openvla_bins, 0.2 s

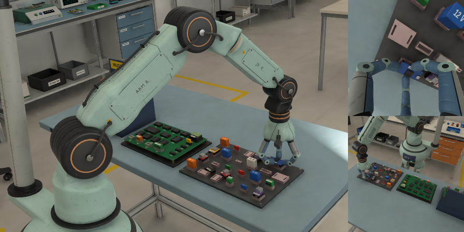R 322 143 1330, 9 90 43, -72 -24 65, 28, tips 0 -23 132, 19 10 132, -19 10 132. Base. Camera 740, -9 -90 -43

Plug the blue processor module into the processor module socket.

123 116 125 128 128 128 23 128 128 128 128 128 128 128 128 128 128 128 128
